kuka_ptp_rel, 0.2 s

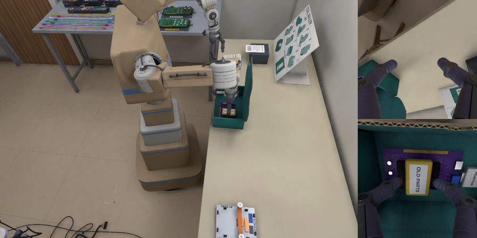R joints 104 23 -120 101 -63 6 93, 391 -209 852, 0 0 -100, 27 96 0, 52, tips 0 -34 146, 0 34 146. L joints 108 28 -104 111 -67 2 38, 410 152 941, 18 -18 -97, 71 71 0, 65, tips 0 41 146, 0 -41 147. Torso joints 485. Base. Camera 131 -1013 1822, 0 63 -78, 99 -10 -9

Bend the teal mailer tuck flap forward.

R: PTP_REL {A1 4.54, A2 0.29, A3 1.00, A4 1.96, A5 -1.73, A6 3.76, A7 0.94}
R: GRIP(52.1)
L: PTP_REL {A1 0.11, A2 0.00, A3 0.05, A4 0.00, A5 -0.06, A6 0.11, A7 0.03}
L: GRIP(65.3)
